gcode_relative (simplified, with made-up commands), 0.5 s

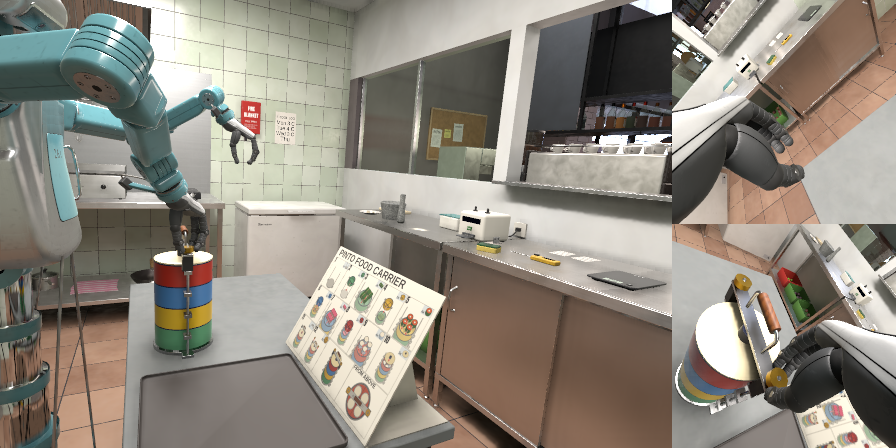R 377 -147 1057, 0 -1 -100, 78 62 -1, 23, tips 15 28 124, 24 66 126, 7 66 126. L 598 249 1258, 0 0 -100, -100 0 0, 28, tips 15 -25 125, 21 -68 126, 4 -69 125. Base. Camera 273 -1104 1279, 45 88 -16, 89 -45 6

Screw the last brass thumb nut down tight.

T1 G91 G1 X-0.1 Y0.2 Z0.4 A-0.1 B-0.2 C-21.3 S5.0
T1 M100 (thumb) 1.4 11.6 -3.7
T1 M100 (index) -0.8 -4.2 -1.8
T1 M100 (middle) -0.5 -5.8 -2.9
T2 G91 G1 X0.0 Y0.0 Z0.0 A0.0 B0.0 C0.0 S28.4
